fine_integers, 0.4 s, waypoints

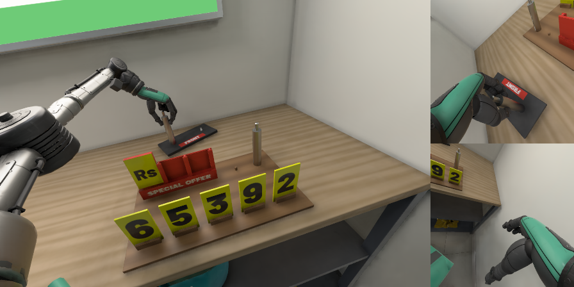R 249 -291 274, 0 0 -100, 99 17 0, 96, tips 15 -12 123, 21 106 124, 4 106 125, -13 107 122, -28 104 102. L 608 523 116, -1 1 -100, -67 74 1, 18, tips 16 -31 124, 24 -65 125, 5 -63 125, -10 -43 56, -22 -42 51. Base. Head 30 18. Camera 213 47 357, 70 47 -54, 48 -87 -14
24862,-29069,27427,20234,24009,-78,9600,1495,-1204,12306,2110,10566,12423,396,10634,12532,-1253,10669,12162,-2814,10437,10222,60832,52316,11566,11259,-29314,-217,1772,1557,-3080,12390,2366,-6453,12493,505,-6251,12493,-988,-4259,5601,-2180,-4171,5060,0,0,0,5232,3141

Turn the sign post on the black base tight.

24831,-29111,27427,20235,24008,-69,9600,1492,-1200,12307,2112,10562,12425,393,10631,12533,-1256,10666,12164,-2816,10434,10224,60931,52327,11890,19357,-24680,-130,2518,1620,-2645,12426,2369,-6935,12485,508,-6710,12460,-992,-4136,5597,-2144,-4172,5058,8,-4,0,5225,3141
